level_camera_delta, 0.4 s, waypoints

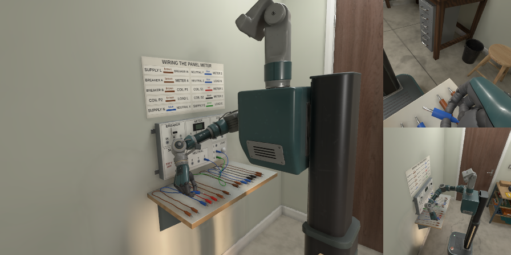R -11 416 797, 43 90 3, -31 18 -93, 0, tips 18 35 106, 19 56 108, 6 45 63, -10 42 56, -22 41 51. Base. Camera 474, -1 15 99, 100 6 0

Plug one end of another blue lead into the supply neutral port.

R507469514512450506499t503523485i505478483m500500499r500501500l500500500 B500500500
